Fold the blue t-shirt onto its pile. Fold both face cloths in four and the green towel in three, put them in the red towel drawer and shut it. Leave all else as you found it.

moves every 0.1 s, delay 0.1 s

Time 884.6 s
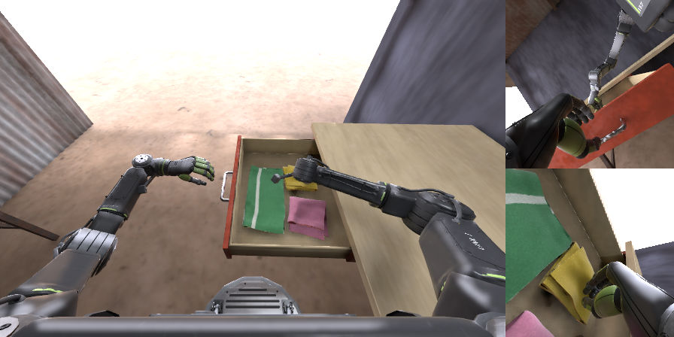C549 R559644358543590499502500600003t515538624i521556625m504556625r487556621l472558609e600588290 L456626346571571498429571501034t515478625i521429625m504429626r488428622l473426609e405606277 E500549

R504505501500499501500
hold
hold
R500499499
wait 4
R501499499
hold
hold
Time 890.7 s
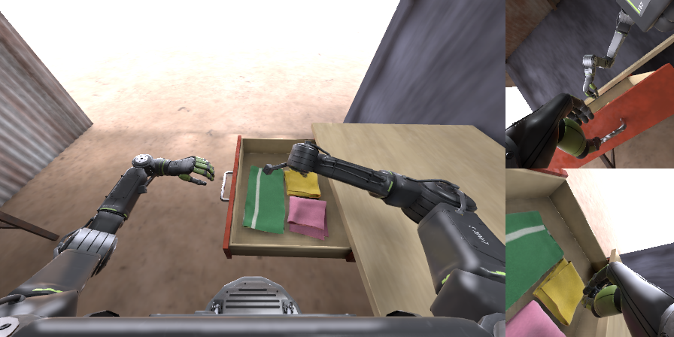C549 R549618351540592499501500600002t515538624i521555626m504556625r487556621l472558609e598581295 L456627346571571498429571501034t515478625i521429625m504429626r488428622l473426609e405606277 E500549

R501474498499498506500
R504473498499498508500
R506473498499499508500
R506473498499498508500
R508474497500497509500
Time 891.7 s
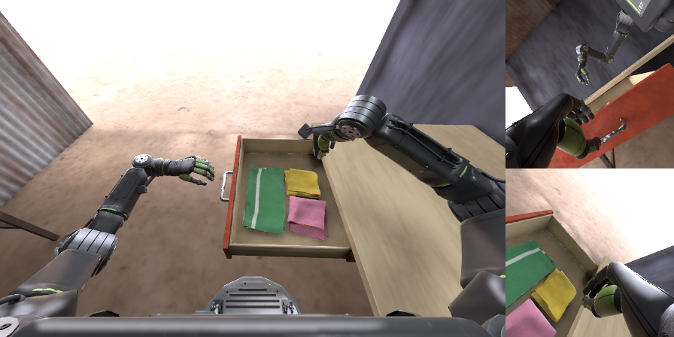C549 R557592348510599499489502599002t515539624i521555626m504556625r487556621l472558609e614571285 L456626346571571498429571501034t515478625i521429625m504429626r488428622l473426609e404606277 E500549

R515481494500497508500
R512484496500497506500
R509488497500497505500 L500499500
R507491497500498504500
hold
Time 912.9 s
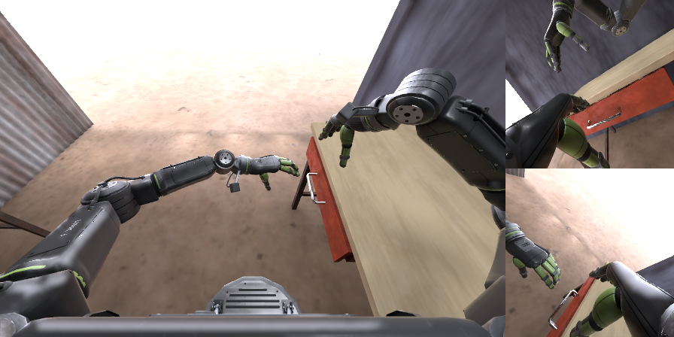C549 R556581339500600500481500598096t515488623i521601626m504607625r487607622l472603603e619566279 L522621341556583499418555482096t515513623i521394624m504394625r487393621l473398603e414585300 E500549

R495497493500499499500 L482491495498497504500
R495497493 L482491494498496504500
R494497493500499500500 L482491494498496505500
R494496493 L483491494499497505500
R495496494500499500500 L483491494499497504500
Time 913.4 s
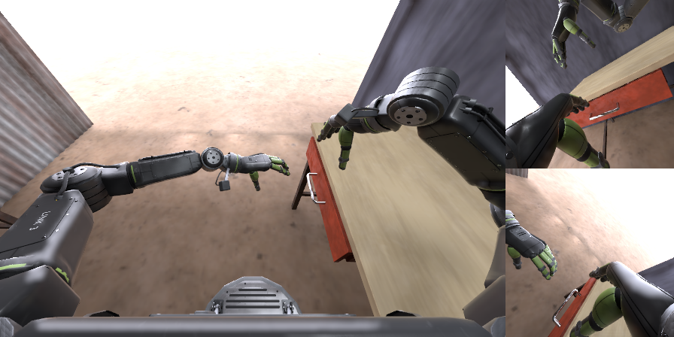C549 R554580336500600500479500598096t515488623i521601626m504607625r487607622l472603603e619566280 L513618339550587500416548475096t515513623i521394624m504394625r487393621l473398603e404573300 E500549

R496497494500499500500 L483491493498496504500
R495497493500499500500 L482491493498496505500
R495497493500499500500 L483492494498497505500e490471498
R495497493 L483492494498497505500
R495497493500499500500 L482491494498496505500
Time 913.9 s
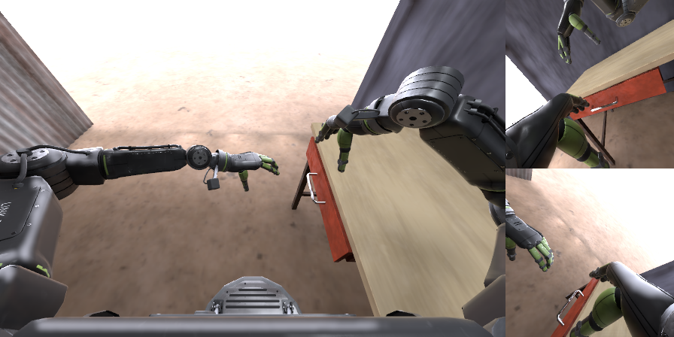C549 R552578333500600500478500597096t515488623i521601626m504607625r487607622l472603603e618565281 L504614336542591500414540467096t515513623i521394624m504394625r487393621l473398603e398558298 E500549

R495497493 L483491494498496504500
R495497494500499500500 L485492495498497504500
R496497495 L487494495499498504500
R497497496 L490495496499498503500
R498498497 L493496497
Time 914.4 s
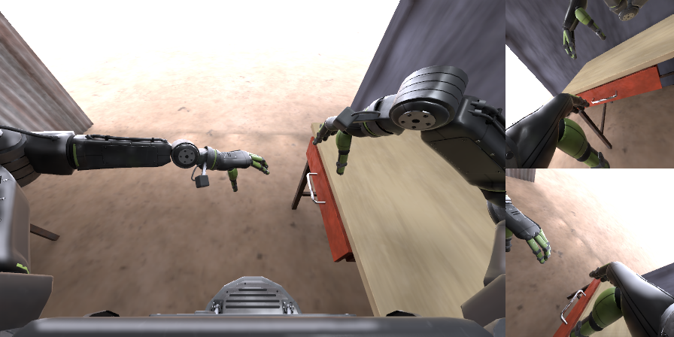C549 R550577330500600500476500597096t515488623i521601626m504607625r487607622l472603603e618565281 L495610333535594500414532460096t515513623i521394624m504394625r487393621l473398603e395546295 E500549

hold
hold
L500499499
hold
hold
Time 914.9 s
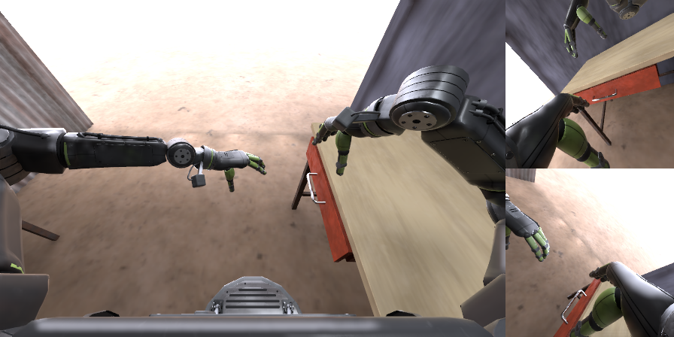C549 R549577330500600500476500597096t515488623i521601626m504607625r487607622l472603603e618565282 L494610333535594499414532460096t515513623i521394624m504394625r487393621l473398603e394546295 E500549

hold
hold
hold
hold
hold
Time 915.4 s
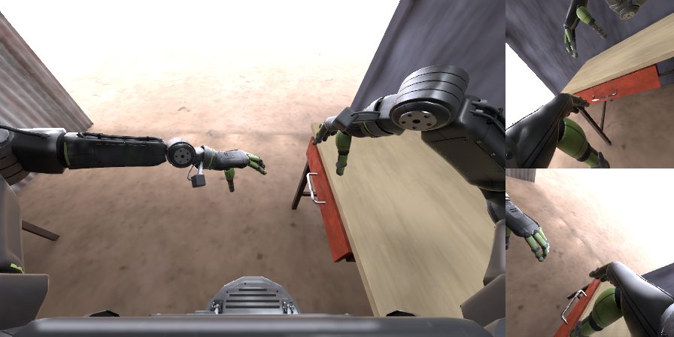C549 R549577330500600500476500597096t515488623i521601626m504607625r487607622l472603603e618565282 L495610333535594499414532460096t515513623i521394624m504394625r487393621l473398603e394546295 E500549

hold
hold
hold
hold
hold
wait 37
done
